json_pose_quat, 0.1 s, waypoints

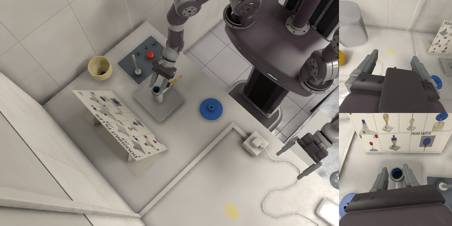R 438 -295 145, 71 16 -69, 22 -97 0, 42. L 348 334 350, 84 -10 -53, -12 -99 0, 94. Base. Camera 758 218 1506, -19 -26 -95, -73 69 -4
{"right": {"position": [0.438, -0.295, 0.145], "rotation": [0.042, -0.913, -0.104, -0.392], "gripper": 0.042}, "left": {"position": [0.348, 0.334, 0.350], "rotation": [0.030, 0.872, -0.053, 0.486], "gripper": 0.094}, "base": [0.000, 0.000, 0.000]}

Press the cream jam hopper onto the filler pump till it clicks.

{"right": {"position": [0.439, -0.295, 0.146], "rotation": [0.046, -0.913, -0.102, -0.393]}, "base": [-0.001, 0.001, 0.000]}
